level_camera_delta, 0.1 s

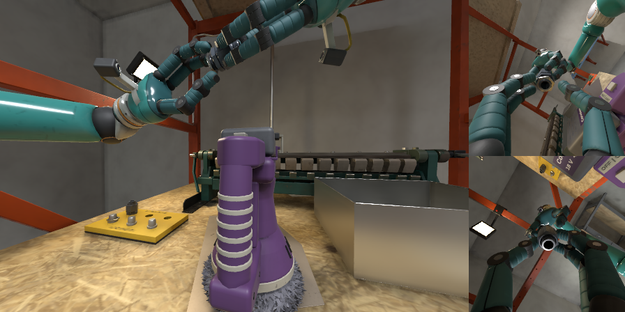R -3 -148 224, -88 32 34, -11 55 -83, 20, tips 0 -19 144, 12 21 146, -12 16 146. L -41 -128 238, 89 -30 -35, 14 89 -42, 35, tips 0 27 146, 12 -25 147, -12 -25 147. Base. Camera 1106, 0 1 100, 100 0 0

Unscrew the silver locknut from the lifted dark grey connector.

R500500502450517520485t500522490i500477490m500487495 L501499501551484479501t500500500i500500500m500500500 B500500500
